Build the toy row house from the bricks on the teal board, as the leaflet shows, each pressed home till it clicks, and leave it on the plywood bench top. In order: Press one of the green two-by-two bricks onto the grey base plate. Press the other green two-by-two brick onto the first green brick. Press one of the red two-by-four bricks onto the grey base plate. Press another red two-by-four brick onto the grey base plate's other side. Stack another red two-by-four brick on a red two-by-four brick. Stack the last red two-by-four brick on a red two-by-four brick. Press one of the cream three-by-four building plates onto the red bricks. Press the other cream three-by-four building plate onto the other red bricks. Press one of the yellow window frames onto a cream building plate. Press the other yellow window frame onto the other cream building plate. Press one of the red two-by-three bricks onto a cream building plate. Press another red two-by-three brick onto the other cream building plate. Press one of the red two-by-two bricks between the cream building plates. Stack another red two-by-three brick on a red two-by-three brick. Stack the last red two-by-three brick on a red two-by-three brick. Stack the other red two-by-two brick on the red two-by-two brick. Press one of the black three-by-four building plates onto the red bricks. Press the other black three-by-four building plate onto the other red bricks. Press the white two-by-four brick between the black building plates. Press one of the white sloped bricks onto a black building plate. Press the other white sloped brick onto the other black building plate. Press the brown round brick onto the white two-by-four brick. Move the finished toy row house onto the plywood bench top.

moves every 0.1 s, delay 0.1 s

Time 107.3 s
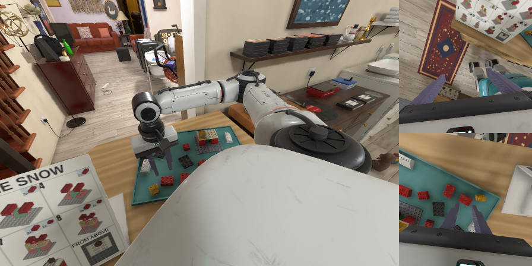C541 R461614325500600501412501452040e527546354 L422539197500600500550500587128e437487125 E440540

R487507481499497500500
R494506492
R498505498
R500503500
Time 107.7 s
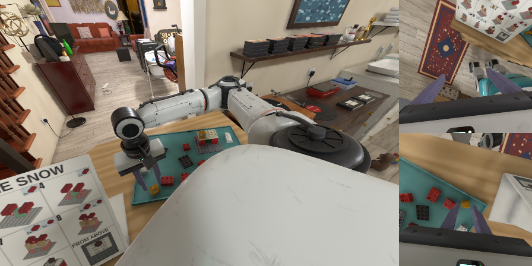C541 R456618318500600500414501449040e521548353 L422540197500600500550500587128e437487125 E440540

hold
hold
hold
hold
R500503500
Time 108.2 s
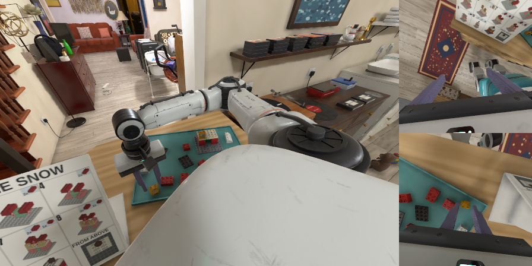C541 R456618318500600500414500449040e522548353 L422540197500600500550500587128e436487125 E440540

R501507500499499500500
R501512500e502501500
R500514500
R500511500
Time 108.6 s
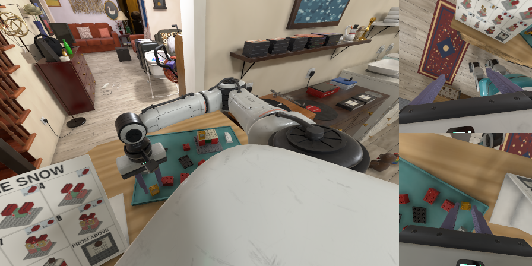C541 R456623318500600499415500448040e522550353 L422540197500600500550500587128e436488125 E440540

R500507500
hold
hold
R500500500500500500480
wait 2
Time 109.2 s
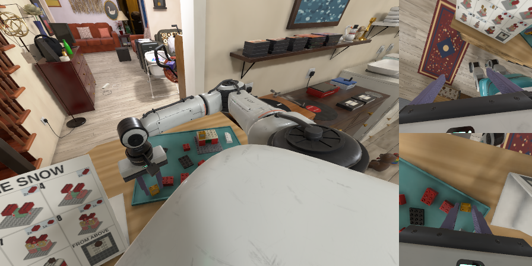C541 R456625318500600499415500448040e522550353 L422540197500600500550500587128e436488125 E440540

hold
hold
hold
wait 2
R500492500
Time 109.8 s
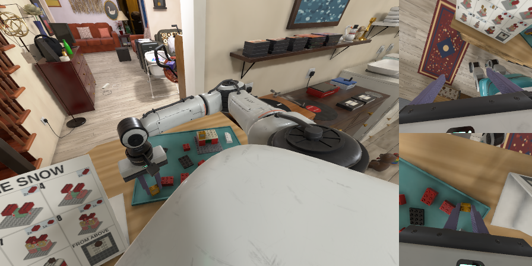C541 R456625318500600499415500448031e522550353 L422540197500600500550500587128e436488125 E440540

R501483500
R503476503
R508474508500501500500
R519477520500502500500
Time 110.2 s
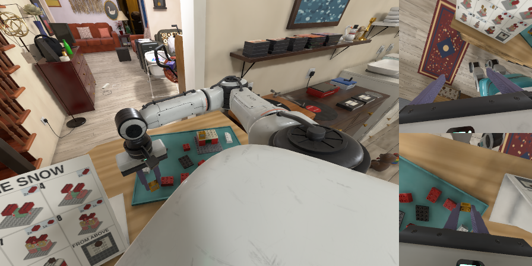C541 R459614321499600500414499449031e525547354 L422540197500600500550500587128e437488125 E440540

R529481532500503500500
R536485539500505500500
R539487542500506499500
R540488543500506499500
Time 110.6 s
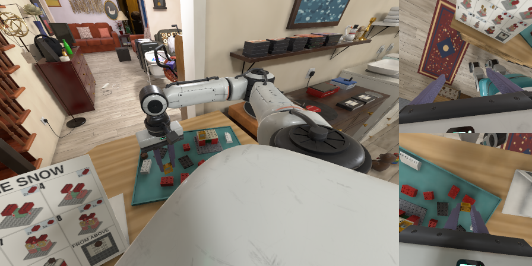C541 R473608336499600499411499454031e546542353 L422540197500600500550500587128e436488124 E440540

R540488544501507499500
R540488544501508499500
R540488543500508499500
R540487543500507500500
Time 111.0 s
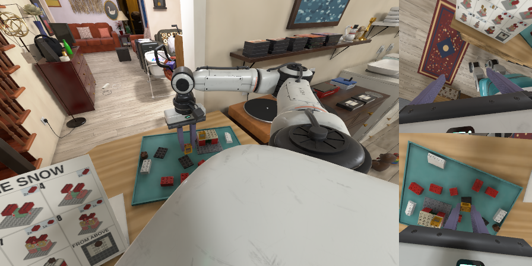C541 R493602357500600499406499466031e565538347 L422540197500600500550500587128e436488124 E440540

R540488544501507500500
R540490543501507499500e522497488
R539495542500507499500e516499490
R534509537500506500500e513500492
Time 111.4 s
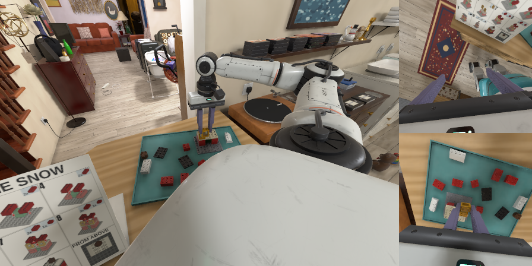C541 R510599376499600499403499476031e576535341 L422540197500600500550500587128e436488125 E440540

R527524530501505500500
R517526519502503499500
R508520509501502499500
R502512503
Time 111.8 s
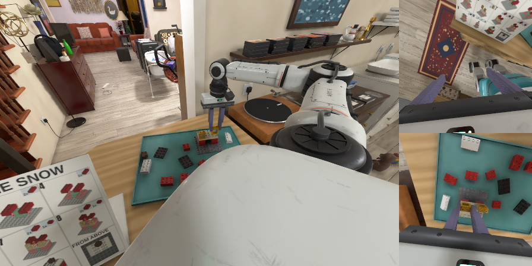C541 R517608382500600500402500480031e578535339 L422540197500600500550500587128e436487124 E440540

R500507501
hold
R500501500
hold
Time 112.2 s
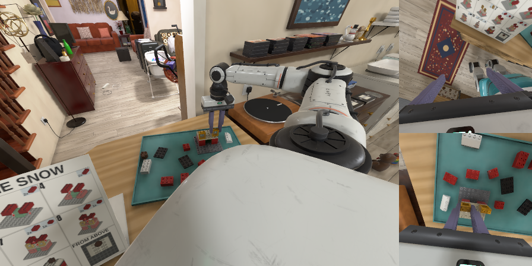C541 R517610383500600500402500480031e578535340 L422540197500600500550500587128e436487125 E440540

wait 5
R499501501500499501500
R499502501
R500502500500500500500
R500503500
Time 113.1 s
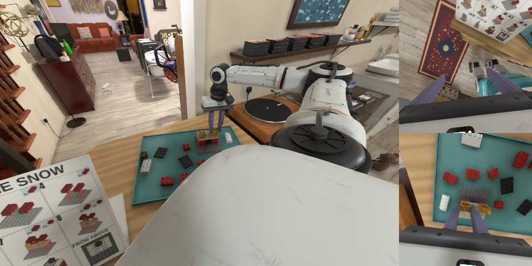C541 R517610383500600500402499480031e578535340 L422540197500600500550500587128e436487125 E440540

R500504500
R500505500
R500508500
R500509500
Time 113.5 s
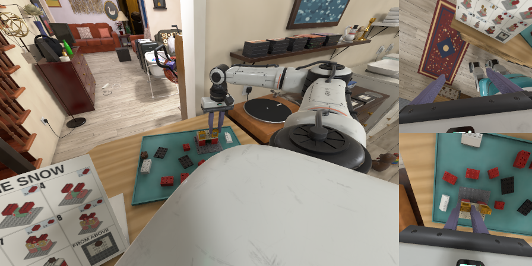C541 R516611383500600500402500480031e577535340 L422540197500600500550500587128e436488125 E440540

R501510500
R501511500
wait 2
R500510500
R501507500
R501504500
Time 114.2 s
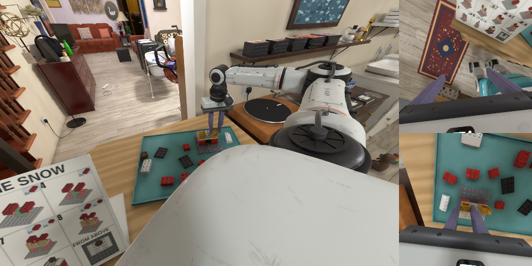C541 R516611383500600500402500480031e577535340 L422540197500600500550500587128e436488125 E440540

R501502500
R500500500
R500499500
hold
hold
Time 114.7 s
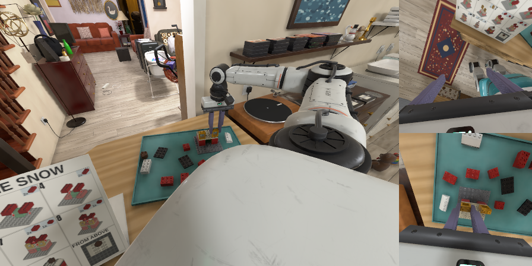C541 R516611383500600500402500480031e578535340 L422540197500600500550500587128e436487125 E440540

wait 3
R500499500
hold
R501499500
R501500500
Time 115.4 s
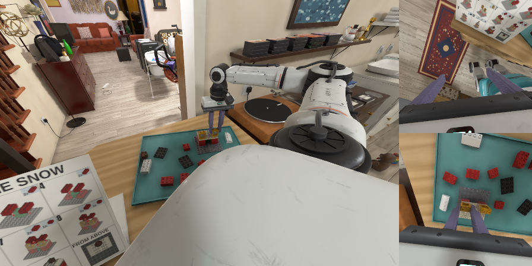C541 R517610383500600500402500480031e578535340 L422540197500600500550500587128e436487125 E440540

R500501500
R500502500
R500504500
R500505500
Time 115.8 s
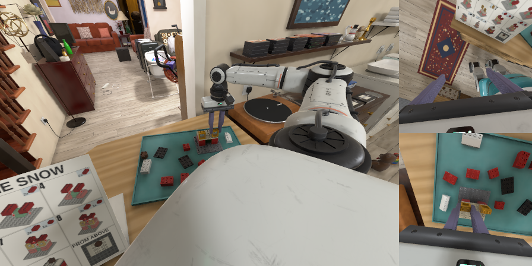C541 R517611383500600500402500480031e578535340 L422540197500600500550500587128e436487125 E440540

R500506500
R500507500
R500507500
hold
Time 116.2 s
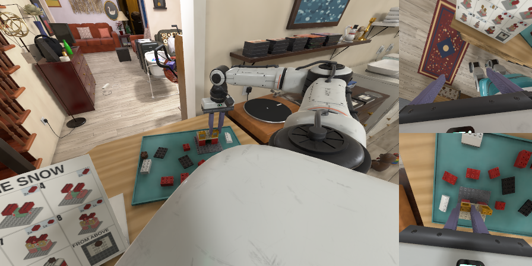C541 R517612383500600500402500480031e577535340 L422540197500600500550500587128e436488125 E440540

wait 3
R500503500
R500500500
R500497500
R500495500
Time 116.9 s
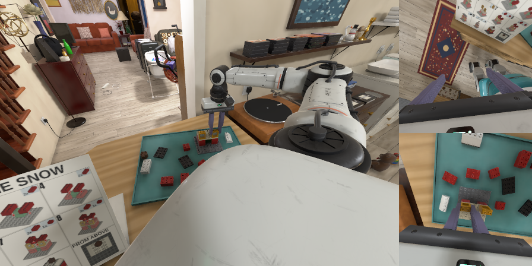C541 R517611383500600500402500480031e578535340 L422540197500600500550500587128e436487124 E440540

R500496500500500500500
R500498500
hold
hold
hold
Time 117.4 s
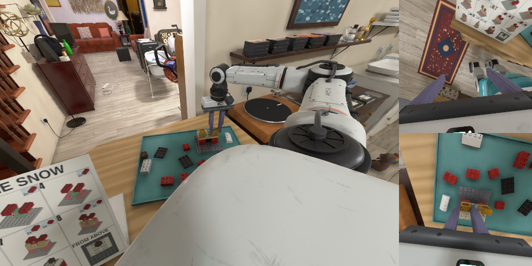C541 R517611383500600500402500480031e578535340 L422540197500600500550500587128e436487125 E440540

R500502500
R500504500500500500510
R500503500500500500506
hold
hold
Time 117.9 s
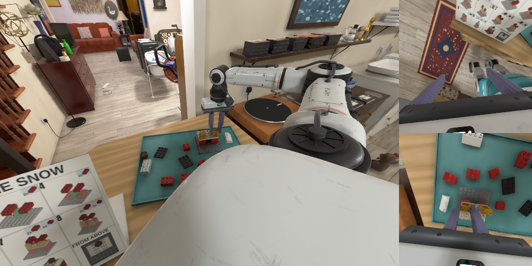C541 R517612383500600500402500480031e577535340 L422540197500600500550500587128e436487125 E440540

R500500500
hold
R500499500
R500492500
R500483499
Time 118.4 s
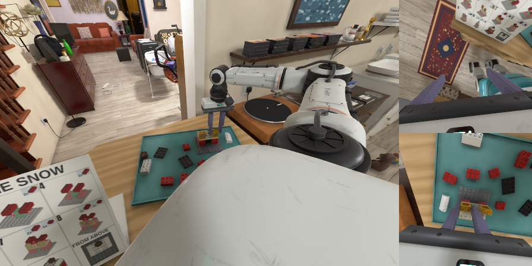C541 R517610383500600500402500480037e578535340 L422540197500600500550500587128e436487125 E440540

R500475497
R501474493500502500503
R501487486500511500500
R502503480500522500500
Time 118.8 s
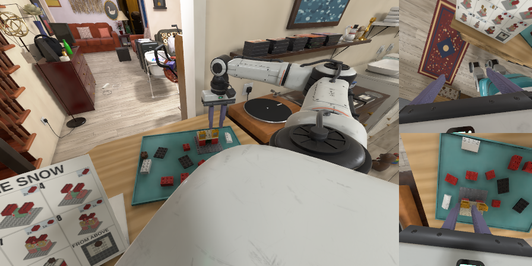C541 R517601381500600500401500483037e580534338 L422540197500600500550500587128e436487125 E440540

R503512478500531500500e510500492
R502515479499538500500e510501492
R501517480499543500500e507500494
R502518480499546500500e507499494
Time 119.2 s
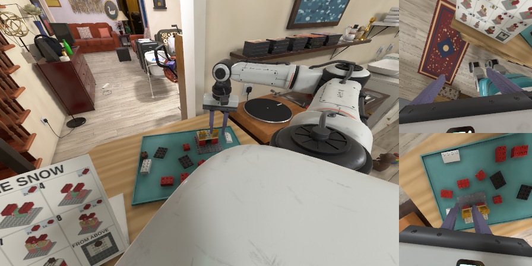C541 R518606372500600500406500533040e584534335 L422540197500600500550500587128e436488125 E440540

R503517479500546500500
R503517480500545500500
R502518480499542500500
R501517481499537500500
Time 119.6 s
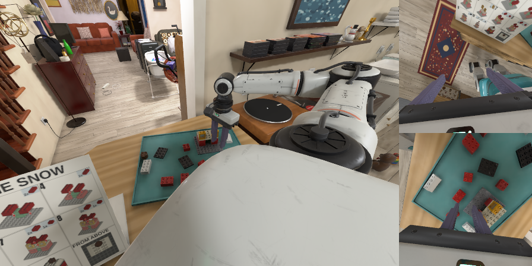C541 R519615363500600500448500585040e586533332 L422540197500600500550500587128e436488125 E440540

R502515483500528500500
R502512488500518500500
R501509493500509500500
R500506498
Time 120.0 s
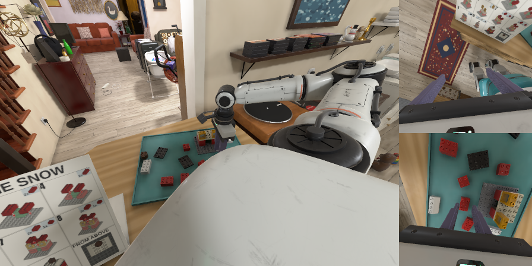C541 R519621356500600501483499599040e587532331 L422540197500600500550500587128e436488125 E440540

R500504500
hold
hold
hold
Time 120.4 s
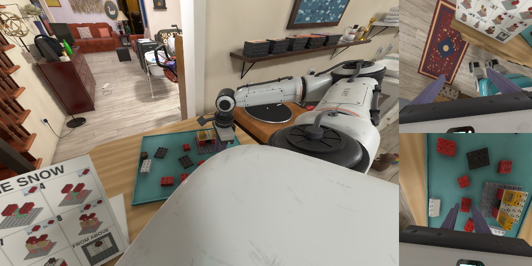C541 R519622356500600500483500599040e587532331 L422540197500600500550500587128e436488125 E440540

hold
R500503500499500500500
R500507501
R500513501e499504502
R501516500
R501512500
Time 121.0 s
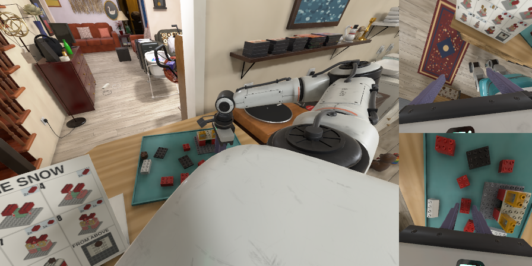C541 R520627356500600499483501599040e586533333 L422539197500600500550500587128e437487125 E440540

R500507500
hold
hold
hold
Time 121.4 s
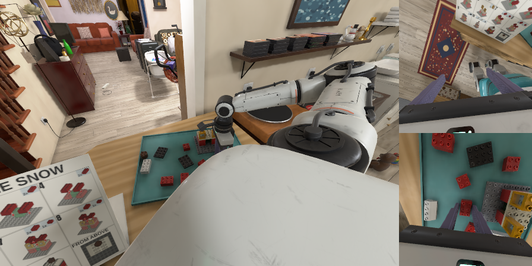C541 R520628356500600500483500599040e585533333 L422539197500600500550500587128e437487125 E440540

R500500500500499500480
hold
R500500500500500500500
hold
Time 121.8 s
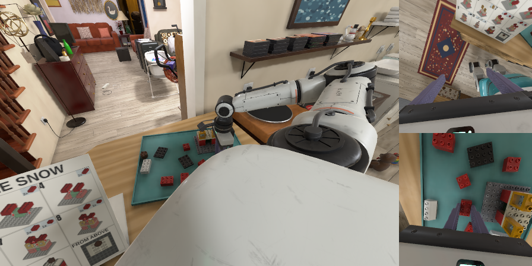C541 R520628356500600500483500598030e585533333 L422539197500600500550500587128e437487125 E440540

hold
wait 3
R499493502
R498485504500502500500
R494477509500511500500
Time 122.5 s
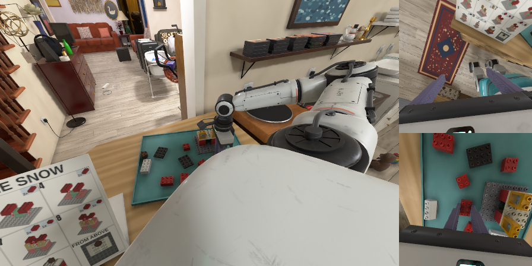C541 R519625357500600500484500599030e586533333 L422539197500600500550500587128e437487125 E440540

R490472515500521500500
R488471518500530500500
R488471520500536500500
R488471520500541500500
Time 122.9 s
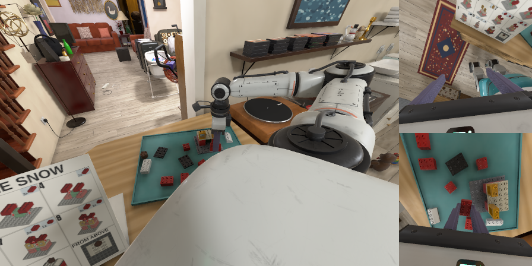C541 R514613364500600500526500596030e583533335 L422539197500600500550500587128e437487125 E440540

R487471520500543499500
R485476523500544499500
R484481526500543500500
R482487529500540500500
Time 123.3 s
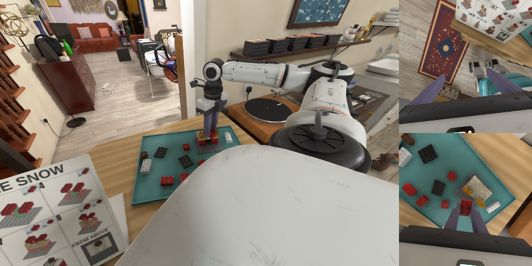C541 R508602375500600499580500560030e575535341 L422539197500600500550500587128e437487125 E440540

R481492530501535500500
R481501529501526500500
R484509526501518500500
R490520516501509500500
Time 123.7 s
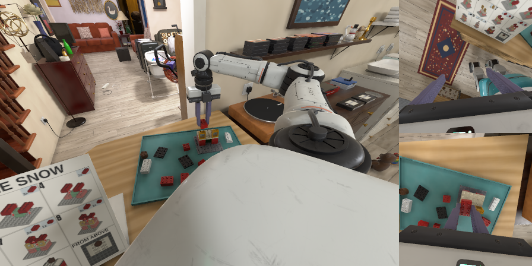C541 R500601387500600499598500522030e564538348 L422539197500600500550500587128e437487125 E440540

R496528506
R500526502
R501519500
R500511500
